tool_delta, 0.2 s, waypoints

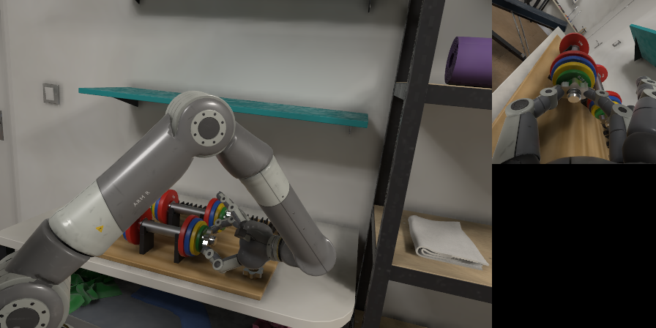R -51 430 875, -84 21 51, 21 -74 65, 33, tips 0 -30 175, 30 113 166, 0 27 178, -30 113 166. Base. Camera 522, 2 24 97, 100 -9 0

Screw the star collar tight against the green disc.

R499498499506500518485t500529489i500492505m500457478r500492505 B500500500
